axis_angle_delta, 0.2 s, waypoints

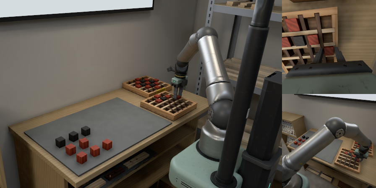R 507 -395 850, 0 0 -100, 2 -100 0, 40. Camera -338 930 1530, 60 -69 -40, -74 -67 6

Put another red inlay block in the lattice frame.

position: 0.0 0.0 1.3; gripper: 4.5
